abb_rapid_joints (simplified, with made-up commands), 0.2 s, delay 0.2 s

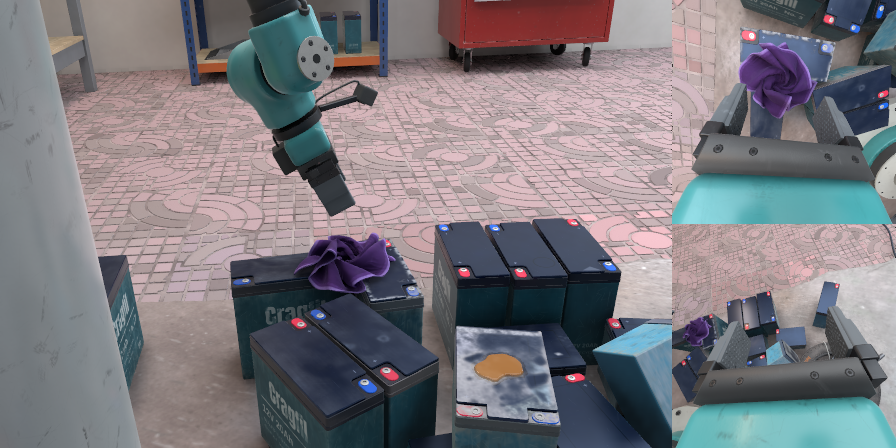R joints 40 78 84 117 49 -6, 625 -359 526, 84 34 -43, 40 -92 5, 94. L joints 14 104 69 -35 -8 146, 608 147 294, 25 -35 -90, -80 -60 1, 82. Camera -81 -256 622, 78 46 -43, 49 -87 -3
T_ROB_R: MoveAbsJ [40.3,78.3,83.6,116.9,48.8,-6.1], v10, fine, tool0;
T_ROB_R: g_MoveTo 94.0;
T_ROB_L: MoveAbsJ [13.5,104.1,68.7,-34.7,-7.7,145.8], v10, fine, tool0;
T_ROB_L: g_MoveTo 82.0;

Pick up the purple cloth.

T_ROB_L: MoveAbsJ [15.5,107.9,64.2,-43.6,-6.9,152.5], v200, fine, tool0;
